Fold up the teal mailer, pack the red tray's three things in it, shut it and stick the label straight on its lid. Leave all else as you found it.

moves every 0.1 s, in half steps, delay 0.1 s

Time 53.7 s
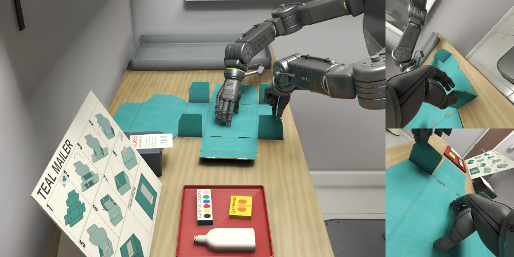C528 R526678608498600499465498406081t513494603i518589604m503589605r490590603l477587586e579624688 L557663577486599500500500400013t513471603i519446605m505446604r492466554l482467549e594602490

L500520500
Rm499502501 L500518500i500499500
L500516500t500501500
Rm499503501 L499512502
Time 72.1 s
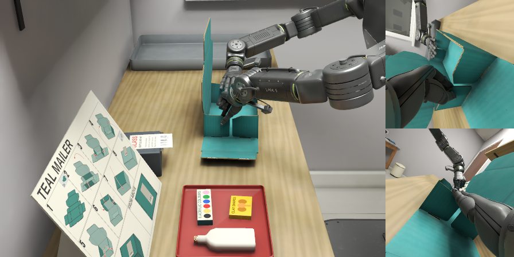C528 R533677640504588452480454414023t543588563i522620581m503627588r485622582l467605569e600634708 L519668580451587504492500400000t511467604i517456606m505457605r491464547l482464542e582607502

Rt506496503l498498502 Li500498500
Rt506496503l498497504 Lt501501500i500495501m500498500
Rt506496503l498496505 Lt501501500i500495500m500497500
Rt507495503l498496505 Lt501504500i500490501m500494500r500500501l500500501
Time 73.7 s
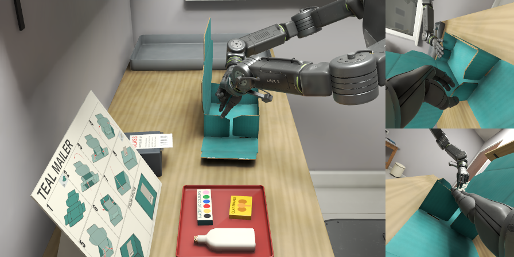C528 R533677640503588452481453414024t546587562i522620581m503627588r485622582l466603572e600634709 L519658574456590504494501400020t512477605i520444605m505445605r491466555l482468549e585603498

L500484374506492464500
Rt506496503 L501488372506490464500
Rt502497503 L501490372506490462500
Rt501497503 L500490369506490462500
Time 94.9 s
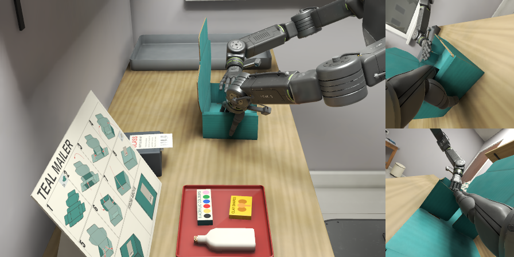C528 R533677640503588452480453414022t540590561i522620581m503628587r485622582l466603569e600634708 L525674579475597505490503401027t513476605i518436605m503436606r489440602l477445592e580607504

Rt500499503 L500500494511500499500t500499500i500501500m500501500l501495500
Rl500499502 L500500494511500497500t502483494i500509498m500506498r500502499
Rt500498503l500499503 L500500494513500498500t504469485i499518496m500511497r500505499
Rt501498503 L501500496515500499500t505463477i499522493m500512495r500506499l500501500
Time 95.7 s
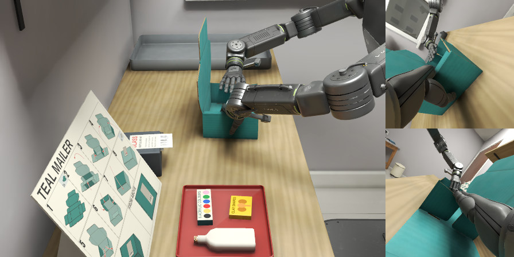C528 R533677639503588452480453414023t541589563i522620581m503628587r485622582l466604569e600634708 L525675577477595519490517402010t512466602i518444605m503443604r490443602l477442592e583612502

Ll500503500
hold
Rt501499501
Rl501495506
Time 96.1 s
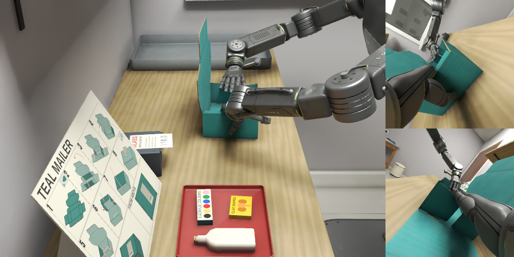C528 R533677640503588452481453414023t541588564i522620581m503628587r485622582l466605569e600634708 L525674577477595522490520402010t513467602i519445605m503444605r490443602l477442592e584614501

Rm500502498 L501498503t506468479i498517493l500503499
Rt502499501l500495506 L501498504
Rm500502498l500495506 L501498504504500499500
L501498504509500499500
Rt502499500 L501496504515498499500
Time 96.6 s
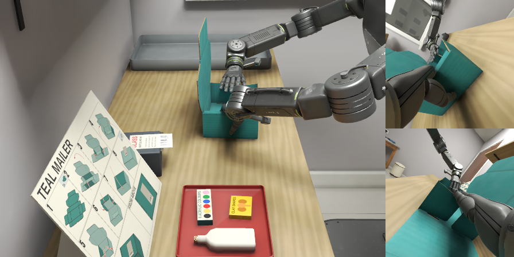C528 R533677639502588452481453414024t542588563i522620581m503630585r485622582l467604571e600634708 L525674577477595522490520403010t512466602i517445605m503444605r489443602l477442591e584614501

Rt503498500 L501496503520498498500
L499496502522498499500t507467479i500517493r501507498
Rt501499500l499495505 L499496502523500499500t507466478
Rt502500500 L500494500523498499500m501507497l500503500
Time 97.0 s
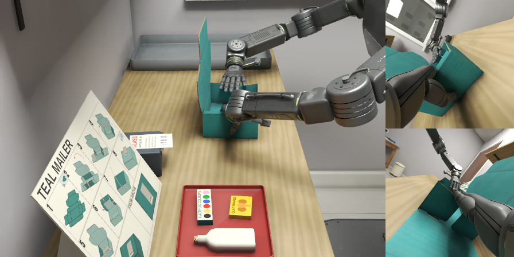C528 R533677639502588452481453414025t543588563i522620581m503630585r485622582l467604571e600634709 L525674578478594528490526404010t512468603i517446604m503444604r490444602l477442591e585617501

L500494500526498498500i499515494
Rt502500500 L501494498524498498500r500506498
Rt499500500l500496505 L501494498522500499500
hold
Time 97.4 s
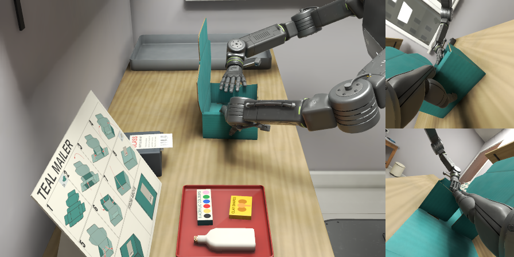C528 R533677640502588452481453414024t543588562i522620581m503630585r485622582l467602572e600634709 L525674578478591536490534407011t513470603i517447604m504446604r490445602l477441591e587620501

Rt499500500l500496505 Lt507462476i500513495m500504498l500503500
Rt499500500
Rt499501500l500494506
Rt502500500 L503496499
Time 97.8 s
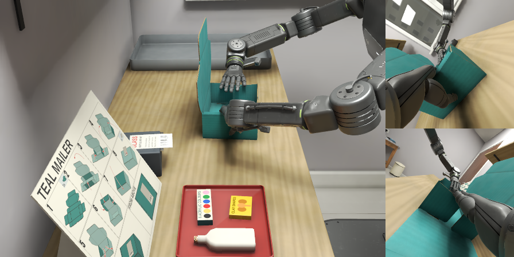C528 R533676640502588452481453414024t541589562i522620581m503630585r485622582l466604571e600633709 L524674578478590538490537407012t513471604i517447604m504446604r490445602l477441591e588621501

Rt504499500l500494506
Rt505498500l499496504
Rl499497503
L503496499504500499500t506466481i500509497m500502499r500505499l500502500
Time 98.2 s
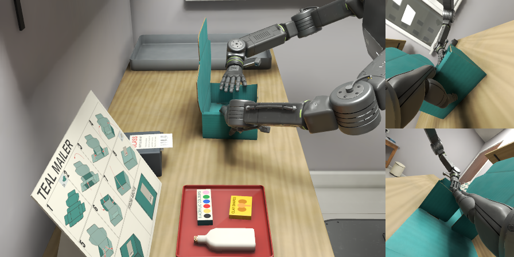C528 R533677640502588452481453414024t544588562i522620581m503630585r485622582l467602573e600634709 L524674578478590538490537407012t513471604i517447604m504446604r490445602l477441591e588621501

L502498501491500501500t505470485i500506498m500501500r500504499
Rt502499501 L503500503482500502500t504473487i500505499m499500500e484470503
L503502505476500502500t504476489i500504499
L504506506476500502500t503479491
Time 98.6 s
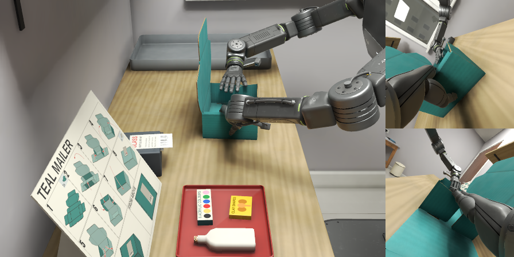C528 R533677639502588452481453414025t546588562i522620581m503630585r485622582l466602572e600634709 L524674578477592531490529405011t513469603i517446604m503444605r490444602l477441591e587619501

Rt502499501 L503508505478500501500t503481492
L503512505485500501500i500504499m501501500
Rt503499501l500497504 L503516505t503483493
L503516505
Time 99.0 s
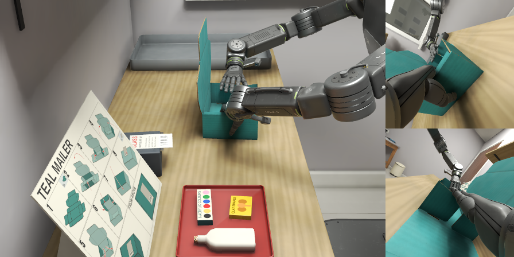C528 R533677639502588452481453414025t547587562i522620581m503630585r485622582l466602572e600634708 L525675577476595520490518402011t513468603i517445604m503444605r490445602l477443591e584614502

Rt503498501l500497504 L503518505t502484494
Rt501499501l500496504 L503518505t503485494
L503518505i500503499
hold
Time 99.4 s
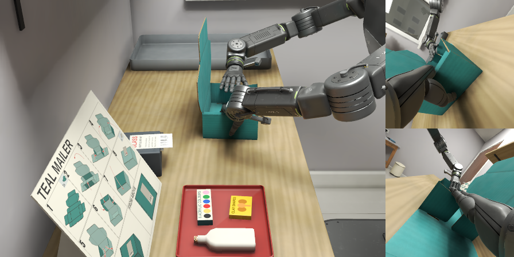C528 R533677639502588452481453414026t548587563i522620581m503630585r485622582l466603571e600634708 L525675577476595520490518402010t512467603i517445604m504444605r490445602l477443591e584614502

Lt503484493i500505498m500502498r500502500
Li500505499m500502499
Rl501497504
hold
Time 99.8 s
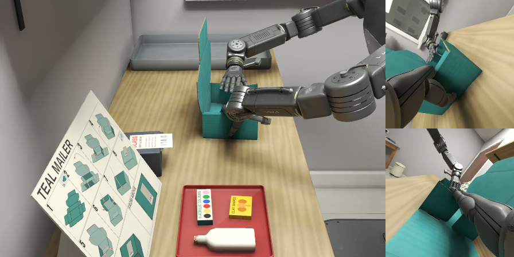C528 R533677639502588452481453414026t548587563i522620581m503630585r485622582l467603571e600634708 L525675577476595520490518402009t512467602i518446604m504445604r489444602l477443591e584614502

Lr500503499
Rt500500501 Lt503485494
L503520505502500501500
L501522504503500499500
Rt501500500 L501526504504500499500
Rt499500500l500496504 L501528504504500499500
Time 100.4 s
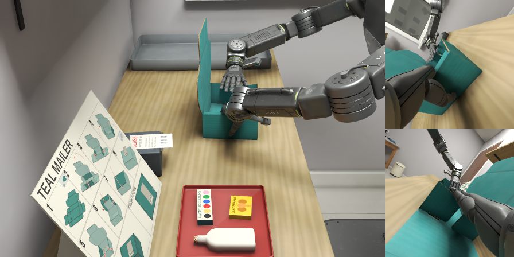C528 R533677639502588452481453414025t547587563i522620581m503630585r485622582l467604571e600634708 L525675577476595521490519402009t512467603i518446604m504445604r489445602l477443591e584614502

hold
Rt501500500l500496504
Rt499500501
hold
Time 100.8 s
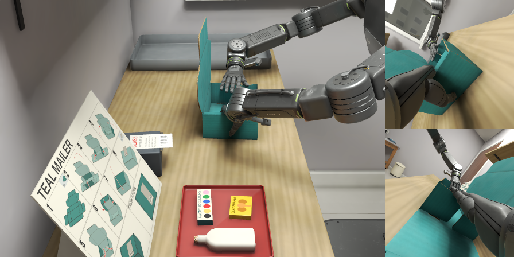C528 R533677640502588452481453414025t548587562i522620581m503630585r485622582l466602572e600634708 L525676577476595522491520403009t512467603i518446604m504445604r489445602l477442591e584615502

hold
L503526503500502500500t502489496i500503499r500502500
Rl500498503 L503526503498502499500t501497499i500501500m500501500r500501500
L503526503496502501500t500501500i500499500m500499500r500499500l500499500
Rl501497504 L503526503496502501500t500501500i500498500m500498500r500498500l500498500
L501526503m500499500
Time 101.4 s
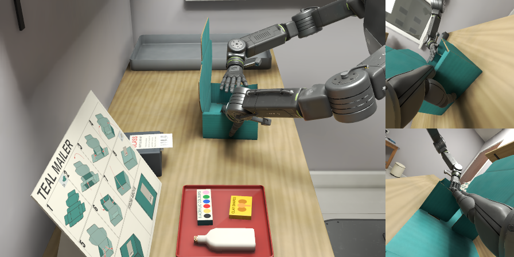C528 R533677639503588452481453414025t546588562i522620581m503630585r485622582l467603572e600634708 L525676577477595521491519402010t511469603i518446604m504445604r489445602l477442591e584615502

Rl500497503 Lm500501500
Lm500502500
Lr500501500
Rl499498502 Lt501498500m500502500
Rl498498502 Li500502500
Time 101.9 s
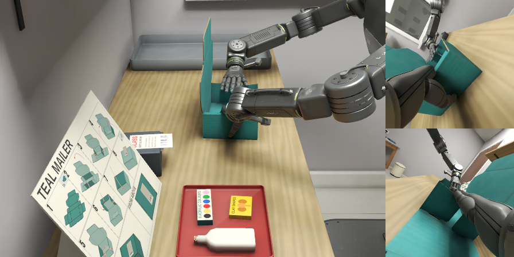C528 R533677640503588452481453414025t546588562i522620581m503630585r485622582l468602573e600634708 L525676578477595521490519402013t511470603i518444604m504445604r489443602l477441591e584615502

Li500503500
Rl498499502 Lt501497499i500503500m500502499
Rt501498502
hold
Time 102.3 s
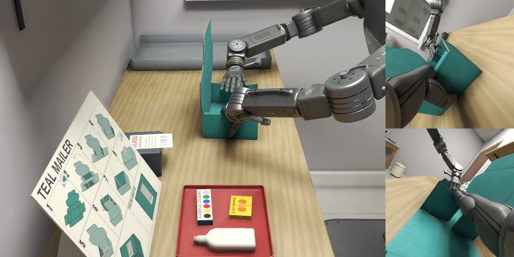C528 R533677640503588452481453414025t546588562i522620581m503630585r485622582l467602572e600634708 L525676578477595521490519402012t511470603i518446604m504446604r489444602l477441591e584615502

hold
Rt500499502 L502524501t502497499i500502500
Rl499496504 L502520501t503490497i500504499m500502500r500505500l500505500
L501514503t504476488i499512496m500506498l500507500
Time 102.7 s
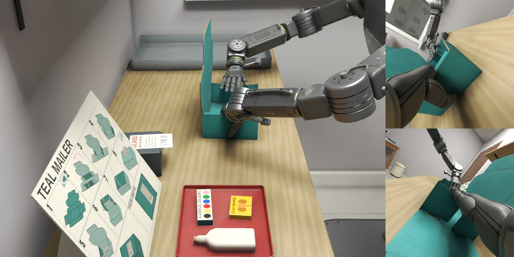C528 R533677639503588452481453414025t547587562i522620581m503630585r485622582l466604571e600634708 L525676578477595521490519402011t511470603i518447604m504446604r489444602l477441591e584615502

L503510503t506466479i499518493m500509497
Rl499499501 L503504505i499515493l500502500
Rt501498502 L503502505t507466479i500515493m500507497r500502500l500501500
Li500516493r501503500l500502500
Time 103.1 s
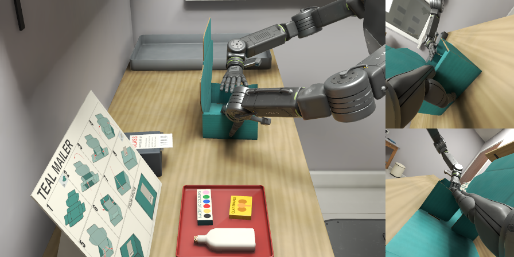C528 R533677639503588452481453414025t547587562i522620581m503630585r485622582l466602572e600634708 L525676577477595520490518402004t512467602i517451603m504450603r489448602l477446592e584614502

L503502505r501506498
Rt500499503 Lr501507497
Rt501499503 Lt507466478
Rt500499503 L501502504504500501500l500502500
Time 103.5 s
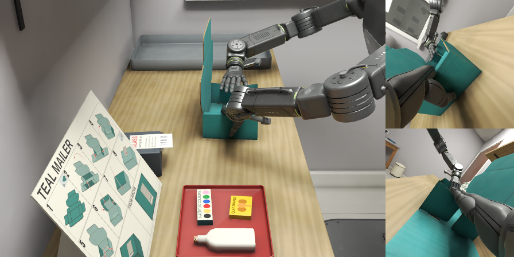C528 R533677639503588452481453414025t546587562i522620581m503630585r485622582l467603571e600634708 L525676577477595520490518402004t512467603i514452603m503450603r489449602l477446592e584614502

Rt501498502
Rt502498502 L501502504506498502500r500505498
Rt501498502 L501502503506498502500
hold
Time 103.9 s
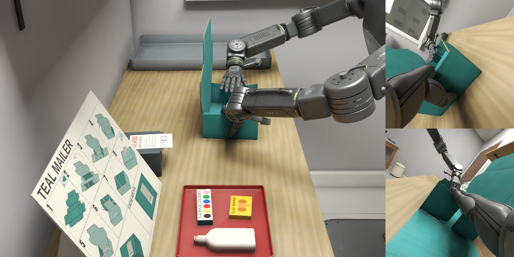C528 R533677639503588452481453414025t546587562i522620581m503630585r485622582l467603571e600634708 L525676578477595521490519402004t512468603i514452603m503451603r489450602l476447592e584615502

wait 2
Rt502498502
hold
Rt503498502 Lt506468480i503514493m500505498r501504499
Rl498497503 L500508500t505473485i503511495m500503499r501503499
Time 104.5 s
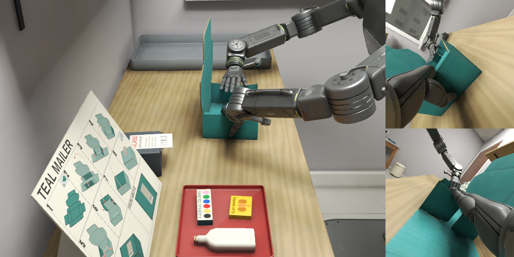C528 R533677639503588452481453414025t546587562i522620581m503630585r485622582l467603571e600634708 L525676578477595521490520402004t511468603i514452603m503451603r489450602l476447592e584615502

Rt500498502 L501512498t504476488i501508496m500502499
Rt500498502 L501518498t503479490i499505498m500501500
L501524498t502481491i499505498r500502499
Rt502498502 Lt502482493i500504499m500501500
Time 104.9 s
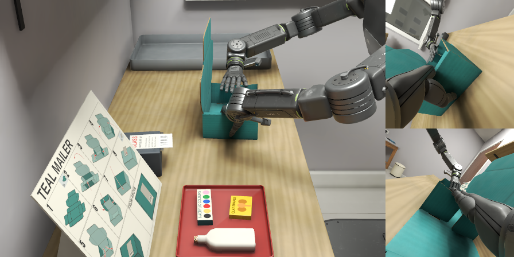C528 R533677640503588452481453414025t545587562i522620581m503630585r485622582l466603572e600634708 L525676578477595521490520402005t512468603i518452604m503450604r489450602l477446592e584615502

Lt503484493r500503499
Rl499499501 Lt503484494
Lt503485494
hold
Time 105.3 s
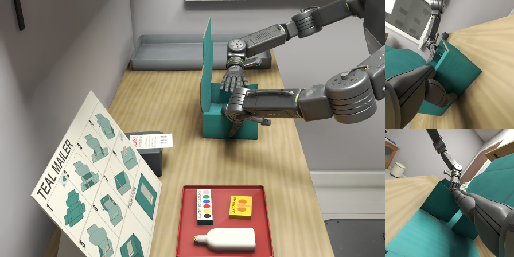C528 R533677640503588452481453414025t545587562i522620581m503630585r485622582l466603571e600634708 L525676578477595522490520402005t512469603i518451604m503450604r489450602l477446592e584615502

Rt504498502 Li500503499
L501524498t501492498i500502500m500501500r500501500l500501500
Rt502498502l500498502 L501526496t500500501i500501500m500500501r500500501l500501500
Rt502497502 Lt500501500i500499500m500499500r500499500l500499500
L500528494t500501500i500498500m500498500r500498500l500498500
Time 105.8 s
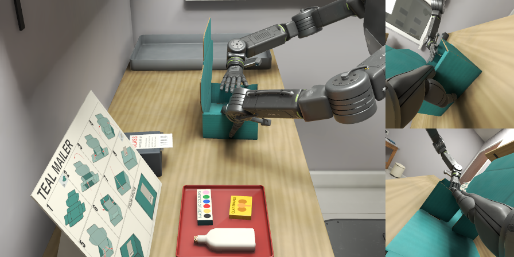C528 R534677640503588452481453414025t546588562i522620581m503630585r485622582l466603572e600634708 L525676578477595522490520403007t511470604i518451604m503450605r489449603l476446592e584616502

Rt502498502 L500528494
Rt503498502l499499502
Rt502498502 L500528494t501499499m500501499
Li500501500m500501500l500501500
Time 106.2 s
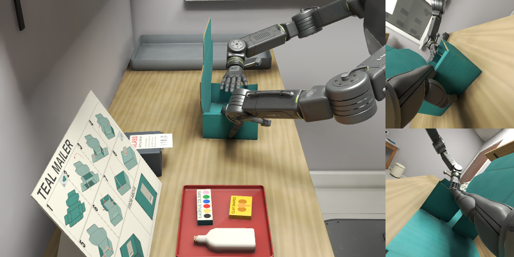C528 R534677640503587452480453414025t546587562i522620581m503630585r485622582l467604571e600634708 L525676578477595522490521403010t511471604i518449604m503448604r489447603l476444592e584616502

Rt501498502l499498502 Li500502500
Rt501499502l499498503
Rt500499502
Rt499500502l499498503 Li500501499l501502500
Rt498500502l499498503
Rt497500501 Lt500498500
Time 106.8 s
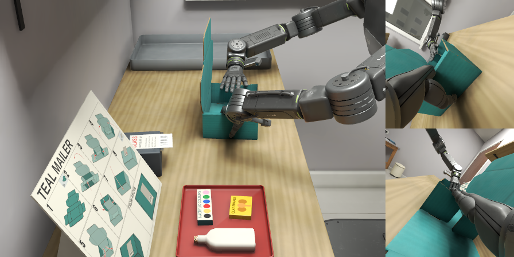C528 R534677640503588452481453414025t544588563i522620581m503630585r485622582l466605570e600634708 L525676578477595522491521403009t512471603i518450604m503449604r489447603l476444592e584616502

Rt498499501l499497504 Li500502499
Lt501503501i500496501m500501501r500504499
Rt498500501l500497503 L499526496499500502500t501504501m500503501r500506499l500501500
Rt500500501l500496504 L499524496497500501500m500504500r500506500
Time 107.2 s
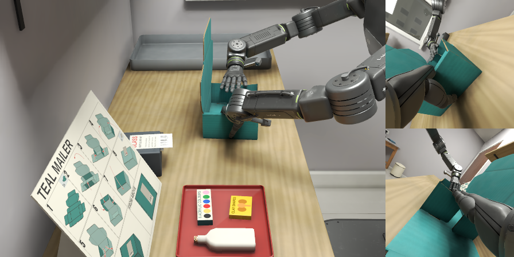C528 R534677640503588452481453414025t542588563i522620581m503630585r485622582l466605570e600634708 L525676578477595522490521403010t511471603i518450604m503449605r489448603l477444592e584616502

Rl500496505 L499522496495500503500i500498501m500505500r501500500
Rt498500501l500496504 L499522497495500503500t501496499i500501500m500502499r501502499
Lt502481493i499509497m501505497r501505498l500502500
Rl500497502 Lt504470486i499516494m501509495
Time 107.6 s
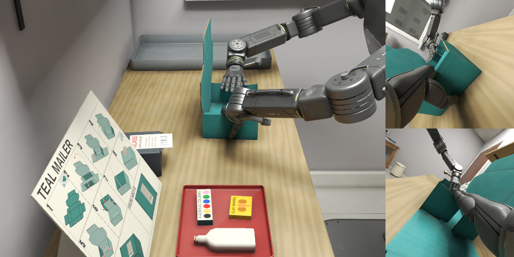C528 R533677640502588452481453414025t543588563i522620581m503630585r485622582l466603572e600634708 L525676578477595521490519402013t512474604i518446605m503451606r489449603l477444592e584615502

Rt498500501 Lt504469483i499516493m501510495r501506498l500503499
Rl499498501 Lm501511495
Rl499497502 L501524498i500514494
Rl499498502
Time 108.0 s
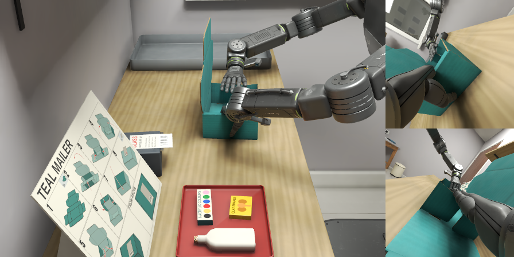C528 R534677640503588452481453414024t542589562i522620581m503630585r485622582l467601573e600634708 L525676577477595520490518402004t513468603i517452603m504451605r490450603l476446591e584615502

Rl499499501 L501526498
hold
Rl500500501 L501528498497500501500
hold
hold
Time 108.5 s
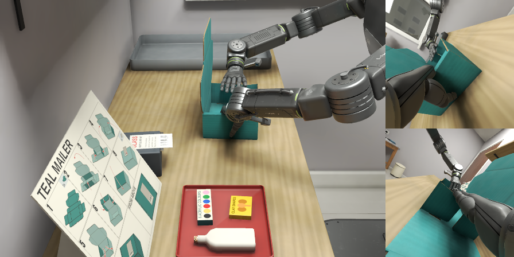C528 R534677640503588452481453414024t542589562i522620581m503630585r485622582l466601573e600634708 L525676578477595520490518402004t513468603i519452604m505451605r490450603l477447591e584615502

hold
Lt502483492i499508497m499506497r500503499l500501500e497500503
Rl499499502 L501528498495498503500t500498500i500501500m500501500r500501500l500501500
Rt498499502 Lt500501500i500499500m500499500r500499500l500499500
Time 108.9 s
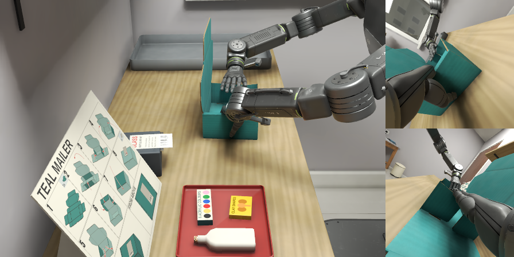C528 R534677640503588452481453414024t542589562i522620581m503630585r485622582l467603572e600634708 L525676577477595520490518402004t513468603i519452604m504451605r490450603l477446591e584615502

Rl499499502 L501530496493500502500t500501500i500498500m501499500r500498500l500498500
Lm500499499
Rl500496504
hold
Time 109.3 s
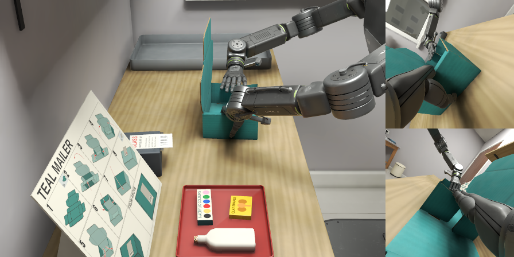C528 R534677640503588452481453414024t541588563i522620581m503630585r485622582l466605570e600634708 L525676577477596519490517402008t513470603i519449604m505448606r490447603l477444591e583613502

Rt500500501l500497503
Rl500495504 Li500501499m501501500
Rt499500501l499498501
Rt498500500l499499500 Li500502499
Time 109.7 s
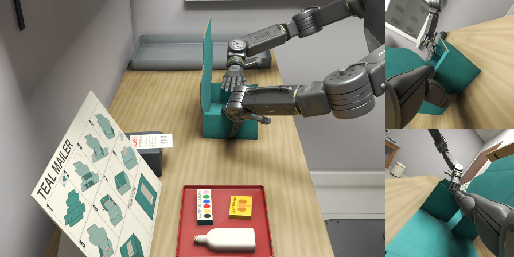C528 R533676640502588452481453414024t542588563i522620581m503630585r485622582l467602573e600634708 L525676577477596518490516402009t513470603i519449604m505448605r490447603l476444591e583613503

Lt500502501i499498501m498501499r500504499
Rl499499499 Lt500497500i499500501m498502499r500505499
Rt499501500l499499499 Lt501492498i499503500m499503499r500504499
Rl499499499 L499534497t500504501i499500501m500499500r500498499l500501500
Rl499499498 L498538499t500506501i500499501m500498500
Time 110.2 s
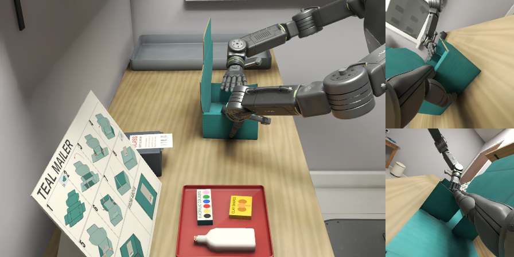C528 R533677640502588452481453414024t542589563i522620581m503630585r485622582l467603572e600634708 L525676577477596518490516402007t513468603i518449604m504449605r489448603l476444591e583613503

Rt499500500l499500498 L500542500499500504500t499507502i500498501l501501501
Rt501499500l499499499 Lt500503501r500499499l501501501
Rl500499499 L501544498r500501500
R496502501500500500500t501499502l500500499 L496502499500500500500t500499500
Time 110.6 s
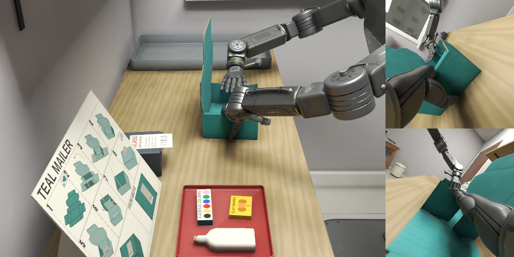C528 R534677640503588452481453414023t541590561i522620581m503630585r485622582l466603570e600634708 L525676577477595520490518402015t513475605i518447606m504447605r489446602l477445592e583614503

Rt500499503
Rl500501500
Rt499498503l500500501
Rt500498502 Ll500501499
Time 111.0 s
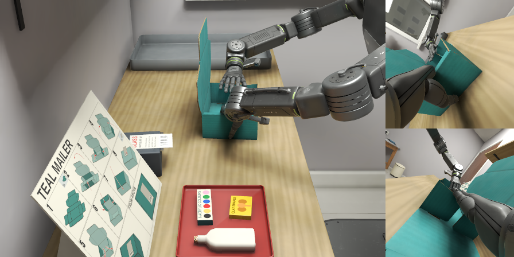C528 R533677640503587452481453414024t544589562i522620581m503630585r485622582l466604569e600634708 L524676578478596520489518402015t513474605i518447606m503447605r489447602l478445592e583614502

R504496501t500498502 L500506500
R506464508504504499500t498500502l500499502 Ll499501499
R508432522509508499500t499500502
R511418544518514498500t498500501l501499503
